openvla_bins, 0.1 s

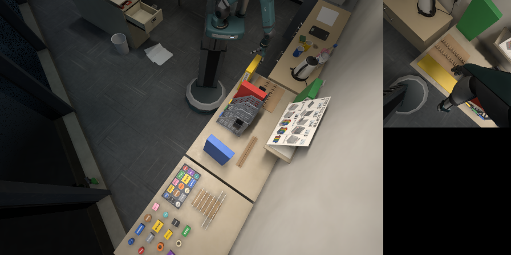R 516 -597 1456, -52 -3 85, 64 65 42, 96, tips 6 17 127, 24 129 111, 4 133 118. Base. Camera 2286, 3 -36 -93

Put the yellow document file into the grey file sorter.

130 131 134 128 128 128 255 128 128 128 128 128 128 128 128 128 128 128 128
